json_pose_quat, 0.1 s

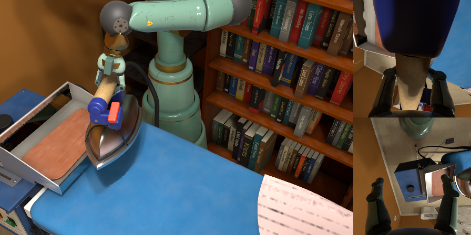R 327 -96 297, 0 0 -100, 0 100 0, 83, tips 0 -50 96, 0 49 97. L 496 201 203, 23 -10 -97, -47 86 -20, 0, tips 0 6 94, 0 1 92. Camera 899 679 700, -59 -43 -68, -59 81 1
{"right": {"position": [0.327, -0.096, 0.297], "rotation": [0.001, 0.000, -1.000, 0.001], "gripper": 0.083, "thumb": [0.000, -0.050, 0.096], "index": [0.000, 0.049, 0.097]}, "left": {"position": [0.496, 0.201, 0.203], "rotation": [0.098, -0.252, 0.960, -0.078], "gripper": 0.000, "thumb": [0.000, 0.006, 0.094], "index": [0.000, 0.001, 0.092]}}

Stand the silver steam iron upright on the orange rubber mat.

{"right": {"position": [0.327, -0.096, 0.296], "rotation": [0.000, 0.000, -1.000, 0.001]}, "left": {"position": [0.508, 0.152, 0.208], "rotation": [0.090, -0.163, 0.979, -0.087], "thumb": [0.000, -0.025, 0.064], "index": [0.000, 0.031, 0.051]}}
